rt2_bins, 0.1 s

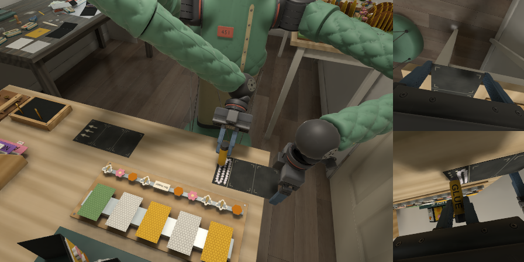R 683 -67 59, 83 -26 -49, 29 96 0, 21. L 755 85 8, -5 -14 -99, 96 -30 0, 107. Camera 1097 -152 585, -68 0 -73, -2 100 3

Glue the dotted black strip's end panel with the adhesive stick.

0 125 129 131 128 128 128 254 128 128 128 128 128 128 30
